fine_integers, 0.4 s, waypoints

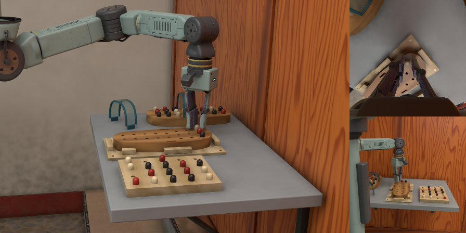R 756 -140 58, 0 0 -100, 79 -62 0, 19. Camera 483 -1427 465, 15 95 -29, 99 -15 3
75569,-13961,5838,28234,13713,6,1900

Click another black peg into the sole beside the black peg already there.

74737,-18761,8033,28648,12800,-7,2403
